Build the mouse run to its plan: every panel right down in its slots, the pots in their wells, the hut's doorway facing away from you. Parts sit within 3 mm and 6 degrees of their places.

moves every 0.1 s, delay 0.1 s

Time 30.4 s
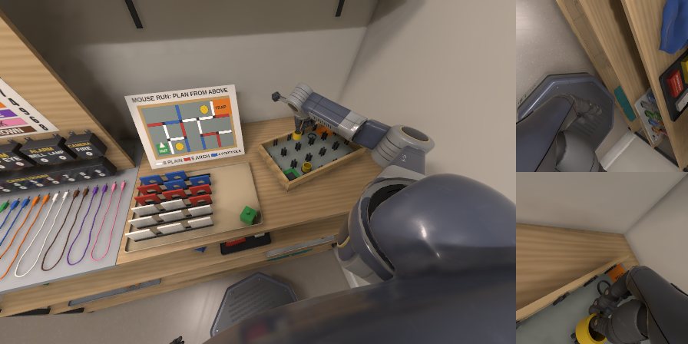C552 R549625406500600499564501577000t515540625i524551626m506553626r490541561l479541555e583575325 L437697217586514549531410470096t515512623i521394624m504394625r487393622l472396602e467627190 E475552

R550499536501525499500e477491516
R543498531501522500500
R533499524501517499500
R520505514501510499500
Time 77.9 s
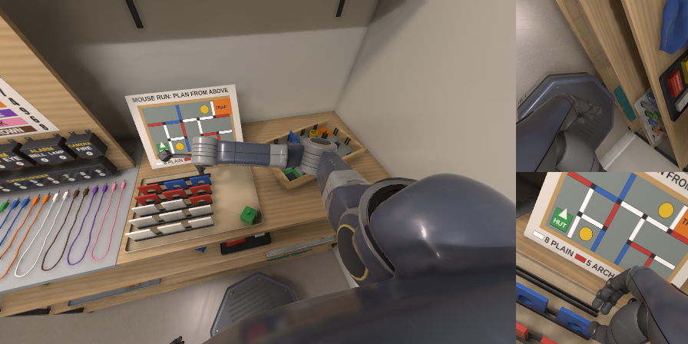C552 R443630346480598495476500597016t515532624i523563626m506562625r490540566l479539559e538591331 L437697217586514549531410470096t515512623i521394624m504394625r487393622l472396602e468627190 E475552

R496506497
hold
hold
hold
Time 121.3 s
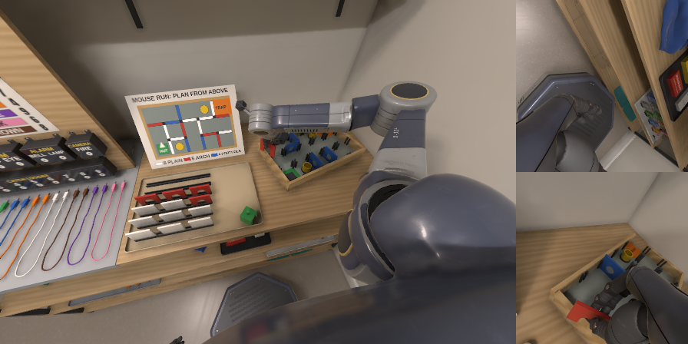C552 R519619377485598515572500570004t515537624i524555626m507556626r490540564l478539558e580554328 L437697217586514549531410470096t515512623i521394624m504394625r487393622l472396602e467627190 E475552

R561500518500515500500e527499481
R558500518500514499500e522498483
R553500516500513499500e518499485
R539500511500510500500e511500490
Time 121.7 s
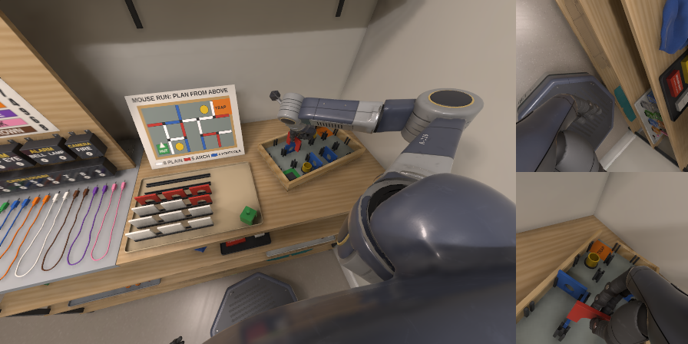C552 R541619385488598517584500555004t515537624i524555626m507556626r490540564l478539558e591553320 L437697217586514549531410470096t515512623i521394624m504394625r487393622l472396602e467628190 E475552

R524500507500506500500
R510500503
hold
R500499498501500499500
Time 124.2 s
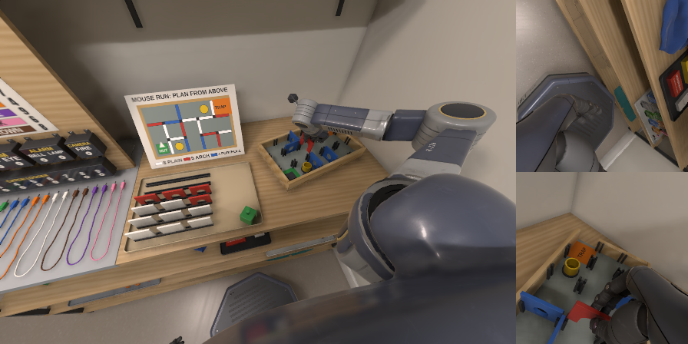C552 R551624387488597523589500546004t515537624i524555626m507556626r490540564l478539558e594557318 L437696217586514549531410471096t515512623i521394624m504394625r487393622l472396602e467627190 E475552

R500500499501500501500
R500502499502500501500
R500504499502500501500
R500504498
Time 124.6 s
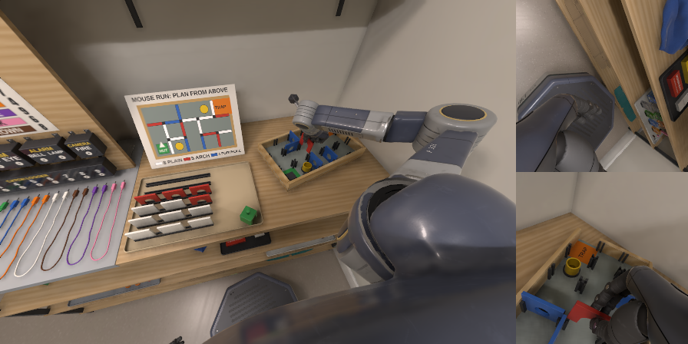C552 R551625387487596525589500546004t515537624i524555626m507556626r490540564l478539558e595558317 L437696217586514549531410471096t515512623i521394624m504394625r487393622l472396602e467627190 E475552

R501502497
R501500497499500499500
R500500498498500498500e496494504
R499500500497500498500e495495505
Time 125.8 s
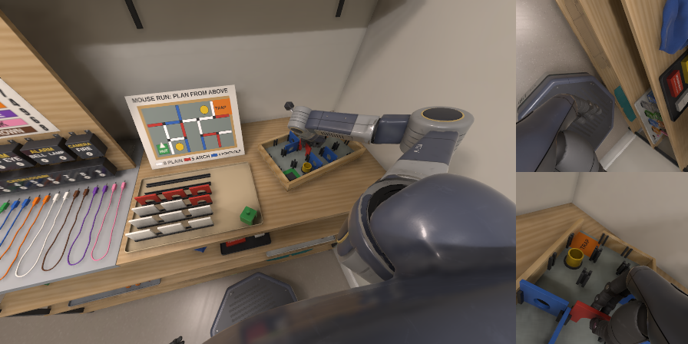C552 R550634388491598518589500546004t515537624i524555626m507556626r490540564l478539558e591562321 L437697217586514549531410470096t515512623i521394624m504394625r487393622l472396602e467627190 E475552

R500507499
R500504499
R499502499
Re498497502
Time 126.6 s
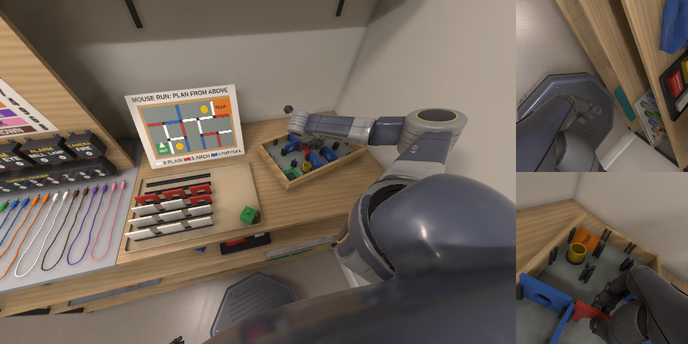C552 R550636388491598518589499546004t515536625i524555626m506555626r490540564l478539557e590562321 L437697217586514549531410471096t515512623i521394624m504394625r487393622l472396602e467627190 E475552

Rt500499500i500501500m500501500l500500501
Rt500498500i500503500m500503500l500500501
Rt500497500i500504500m500504500
Rt500495500i500506500m500506500
Rt500497500i500505500r500500501
Rr500500502l501500501
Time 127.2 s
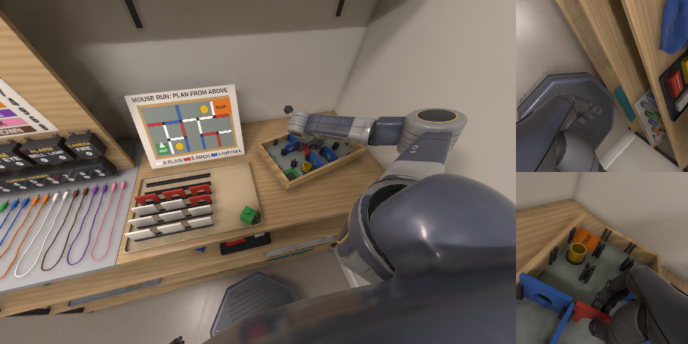C552 R550636388491598518589499546013t515532625i524560626m507561625r490540564l478539558e590562321 L437697217586514549531410471096t515512623i521394624m504394625r487393622l472396602e467627190 E475552

hold
hold
R500498499
R500490499
R500482498
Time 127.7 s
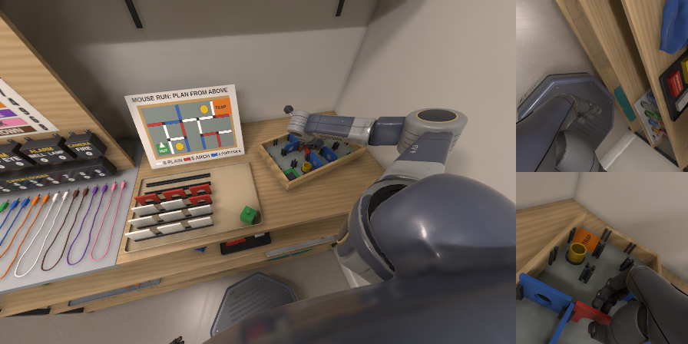C552 R550636388491598518589500546016t515531625i524562626m507563626r490540566l479539559e590562321 L437697217586514549531410470096t515512623i521394624m504394625r487393622l472396602e467627190 E475552

R498478498
R495478497500499500500
R484485493500496499500e495491504
R471494487499493499500e490494508
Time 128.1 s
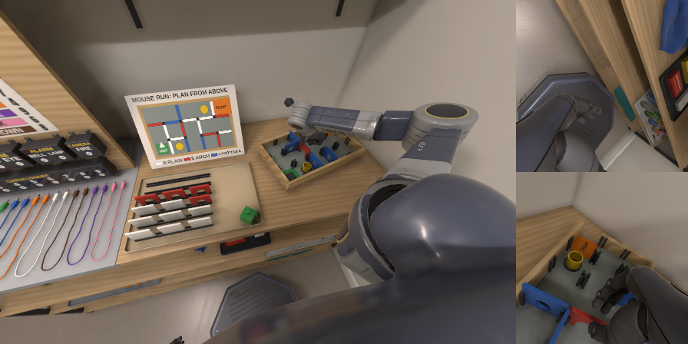C552 R549627387491598518588499547016t515531625i524562626m507563626r490540566l479539559e590558321 L437697217586514549531410470096t515512623i521394624m504394625r487393622l472396602e467627190 E475552

R455499481499489498500e484498513
R444499477499486498500e475500518
R440499476499485498500e470501520
R440500475499485498500e466502520
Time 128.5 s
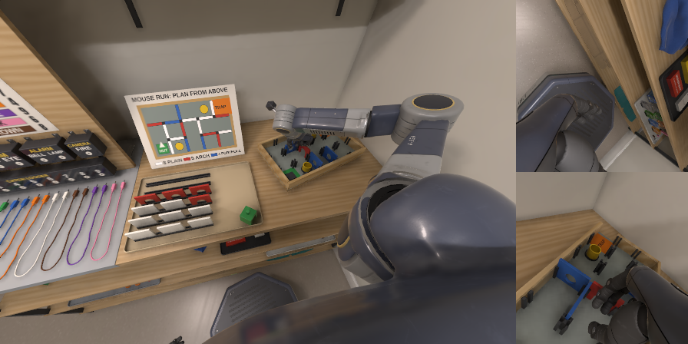C552 R528626378491598515578498562016t515531625i524562626m507563626r490540566l479539559e580557328 L437696217586514549531410471096t515512623i521394624m504394625r487393622l472396602e467627190 E475552

R439500475499485498500e461502520
R439500475499485498500e458503518
R440499475499485498500e454504516
R440499475498485498500e454503512
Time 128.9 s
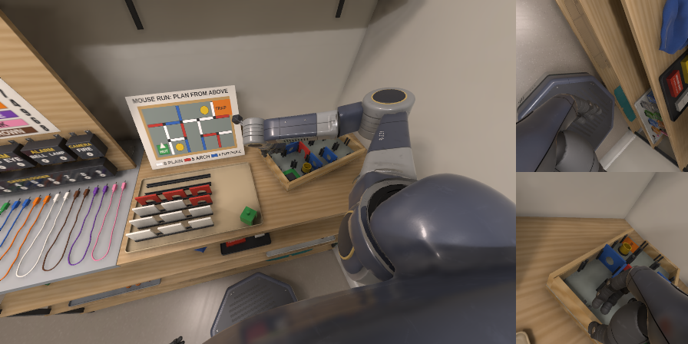C552 R502627367492599512562496578016t515531625i524562626m507563626r490540566l479539559e562559336 L437697217586514549531410470096t515512623i521394624m504394625r487393622l472396602e467627190 E475552

R440499476498485498500e452503510
R440499475499485498500e451503506
R440499475499485498500e450501502
R440500475499485499500e448502498
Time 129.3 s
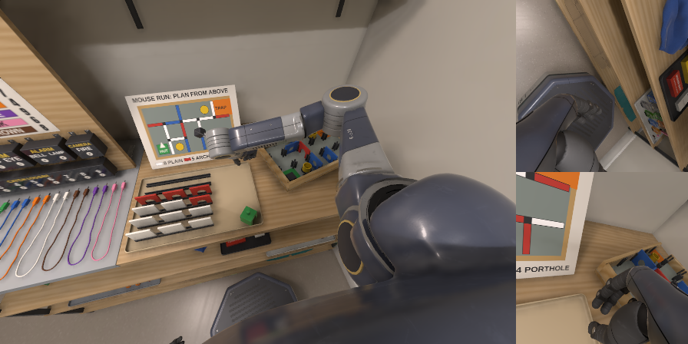C552 R475627356493599508543496590016t515531625i524562626m507563626r490540566l479539559e539560338 L437697217586514549531410470096t515512623i521394624m504394625r487393622l472396602e467628190 E475552

R439499476499485499500e449503495
R440499476499485498500e450503490
R440499475499485498500e452502487
R440499475499485499500e452502483
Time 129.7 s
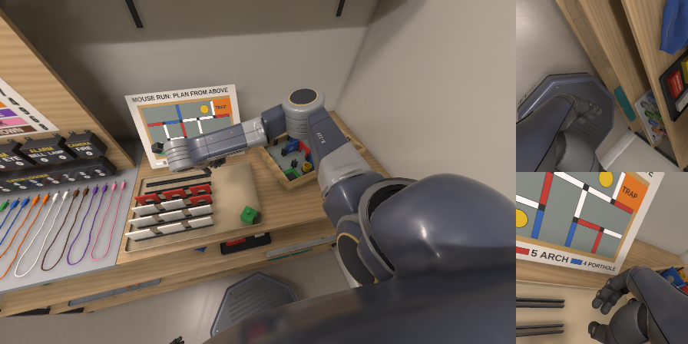C552 R449627345495600504521497598016t515531625i524562626m507563626r490540566l479539559e517560334 L437697217586514549531410470096t515512623i521394624m504394625r487393622l472396602e467627190 E475552

R441499475499485499500e455503480
R441499476499485499500e456502476
R440499476499485499500e455502471
R441500476500485499500
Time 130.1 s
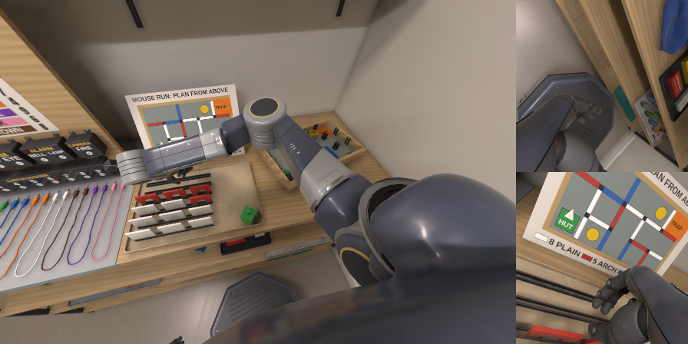C552 R422627334498600502498498600016t515531625i524562626m507563626r490540566l479539559e497562323 L437697217586514549531410470096t515512623i521394624m504394625r487393622l472396602e467627190 E475552

R447505478500486499500
R455509482499488499500
R471511488500492500500
R486511494500496501500
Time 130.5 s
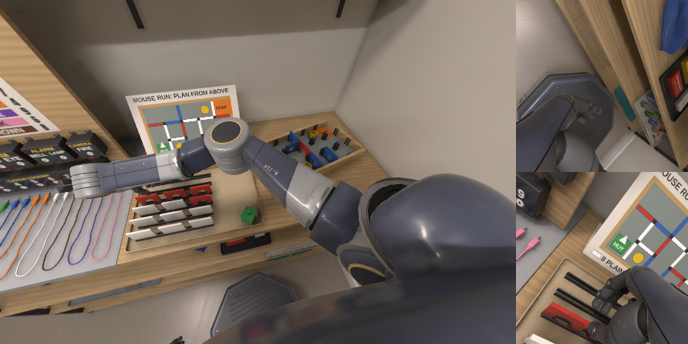C552 R400630324501600500479500598016t515531625i524562626m507563626r490540566l479539559e483566308 L437697217586514549531410470096t515512623i521394624m504394625r487393622l472396602e468627190 E475552

R496506499500499501500
hold
hold
hold
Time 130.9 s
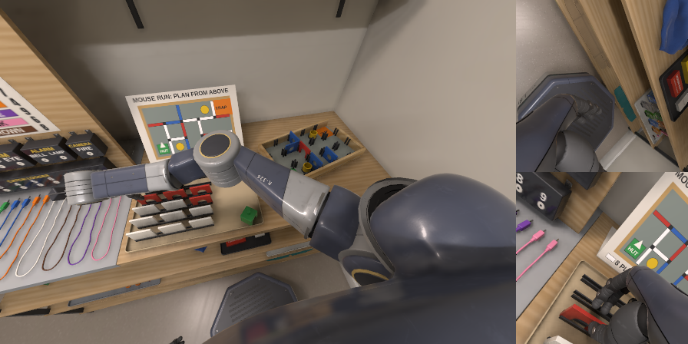C552 R398632324500600500477500597016t515531625i524562626m507563626r490540566l479539559e482567307 L437697217586514549531410470096t515512623i521394624m504394625r487393622l472396602e467627190 E475552

R501499500
R501501500t500506500i500495500m500495500
R501509500t500507500i500494500m500494500
R502517500t500507500i500493500m500494500
R502517500t500506500i500493500m500494500
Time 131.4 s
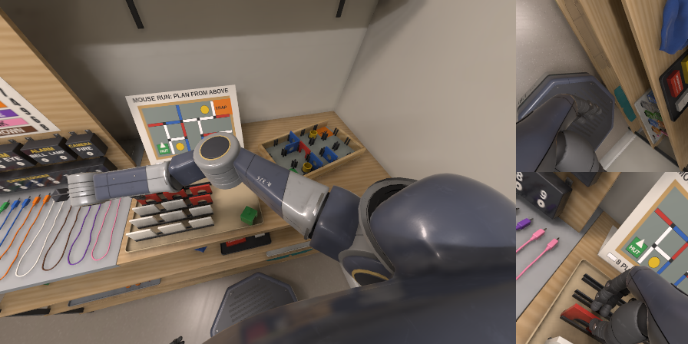C552 R398636324500600500477500597005t515537625i524557626m507557626r490540566l479539559e482570306 L437697217586514549531410470096t515512623i521394624m504394625r487393622l472396602e467627190 E475552

R502512500t500501500m500494500e498503497
Rt500503499i499498499m500499499
R501501499r500500499l500500499
Rt501505498r500500498
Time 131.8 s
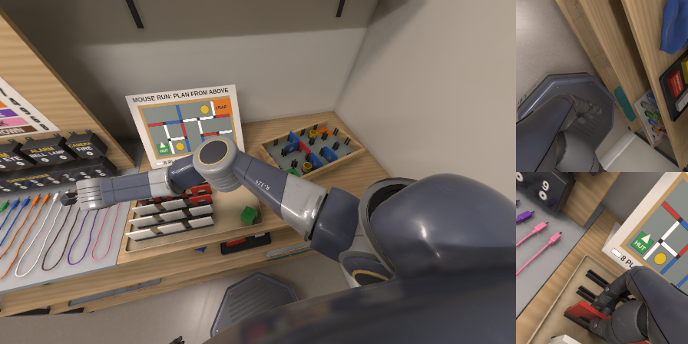C552 R398639324500600500477500597003t515537625i524555626m507556626r490540565l479539559e481570305 L437697217586514549531410470096t515512623i521394624m504394625r487393622l472396602e467627190 E475552

R501498499l500500498
R501491499
R501480499
R502464500
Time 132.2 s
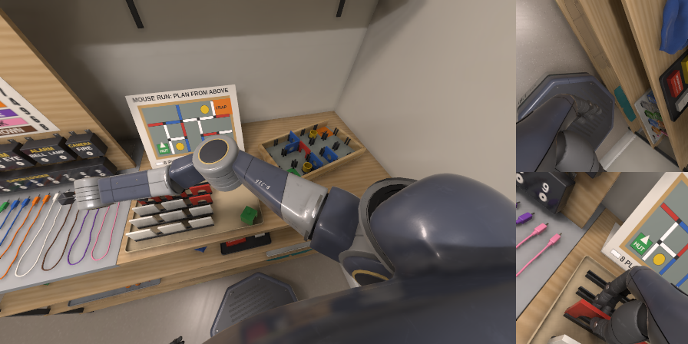C552 R398635324500600500477500597003t515538625i523556626m507556626r490540564l479539557e482568306 L437697217586514549531410470096t515512623i521394624m504394625r487393622l472396602e468627190 E475552

R504454501
R512460504500499500500
R522474509e519482523 Le501500500
R538488518500498500500e535486535
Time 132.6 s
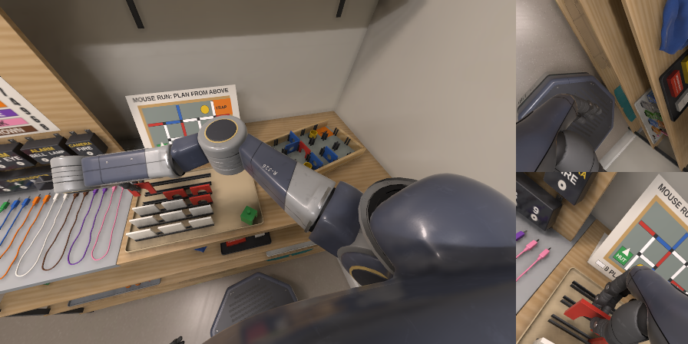C552 R402619326500600500476500597003t515538625i523556626m507556626r490540564l479539557e487560314 L437697217586514549531410470096t515512623i521394624m504394625r487393622l472396602e468627190 E475552

R552496524500497500500e548492542
R560499527500496500500e557494541
R562499527499496499500e559494534
R562500527499496499500e561494527
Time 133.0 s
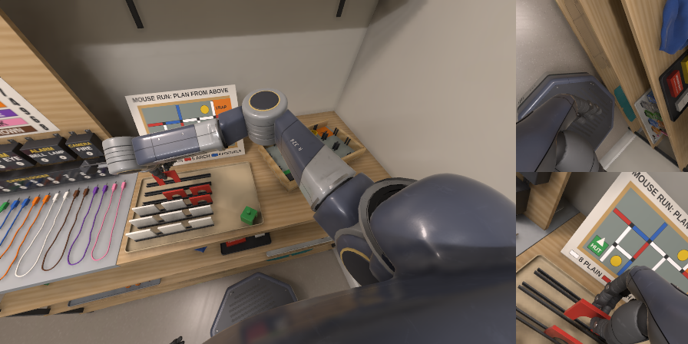C552 R426619337500600501471499596003t515538625i523556626m507556626r490540564l479539557e510556331 L437697217586514549531410470096t515512623i521394624m504394625r487393622l472396602e467627190 E475552

R562499527500496500500e565495521
R562499527500496500500e566494514
R562500527500496500500e566495507
R562500528500496499500e567497501
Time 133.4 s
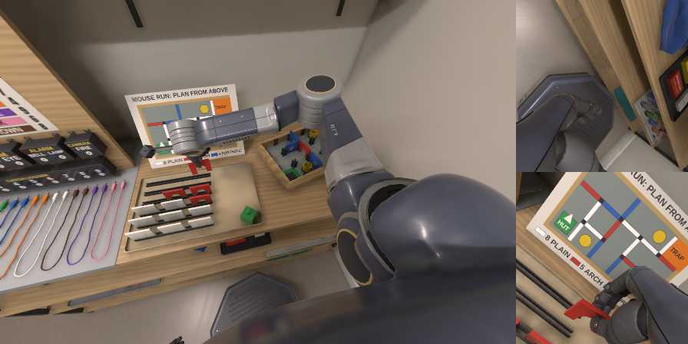C552 R453618350499600501465499594003t515538625i523556626m507556626r490540564l479539557e539553338 L437696217586514549531410470096t515512623i521394624m504394625r487393622l472396602e468627190 E475552

R561499528499496499500e566498495
R561500527499496500500e564497488 Le499499501
R561500527500497500500e562497482
R561499527500497500500e558498477
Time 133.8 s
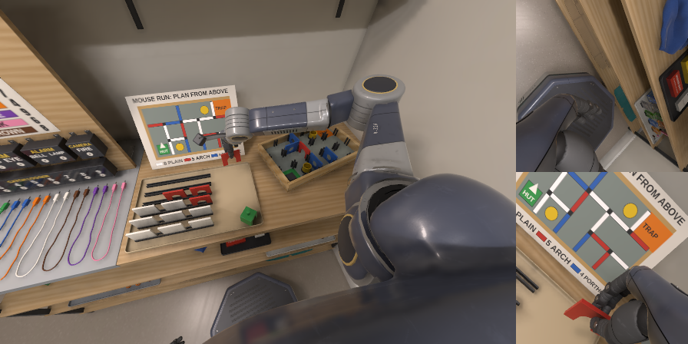C552 R479619363500600500460500592003t515538625i523556626m507556626r490540564l479539557e568553333 L437697217586514549531410470096t515512623i521394624m504394625r487393622l472396602e467627190 E475552

R561498527500496500500e553497473
R561499527500496500500e547499471
R560499527500497500500e540500471
R553499524500497500500e532501474
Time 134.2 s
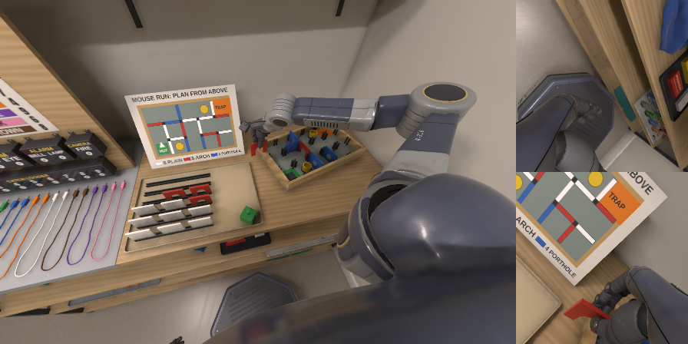C552 R505618376500600500455500589003t515538625i523556626m507556626r490540564l479539557e589552321 L437696217586514549531410470096t515512623i521394624m504394625r487393622l472396602e467627190 E475552

R544501520500497499500e523504480
R528505512e512504489
R513509505
R504512501
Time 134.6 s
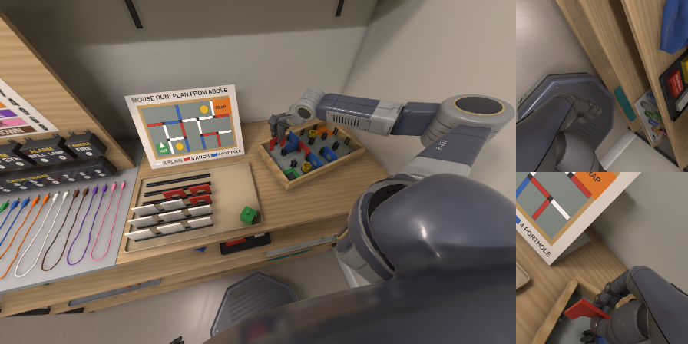C552 R519620382500600500452500588003t515538625i523556626m507556626r490540564l479539557e595554316 L437696217586514549531410470096t515512623i521394624m504394625r487393622l472396602e467627190 E475552

R501512499501500500500
R499507498
hold
hold
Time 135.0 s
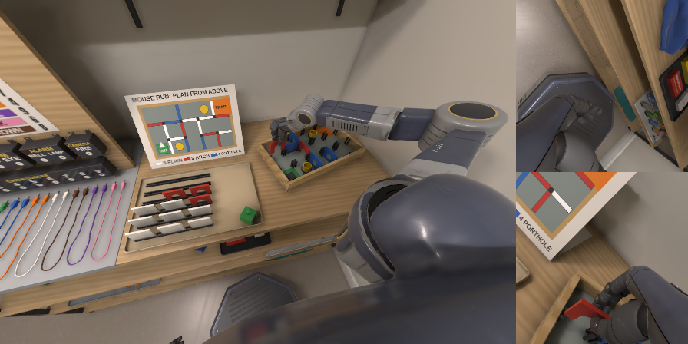C552 R519624382500600500452500588003t515538625i523556626m507556626r490540564l479539557e596556316 L437696217586514549531410470096t515512623i521394624m504394625r487393622l472396602e467627190 E475552

R499500498504500498500
R497501497508500496500
R497502497507500496500
R498502497
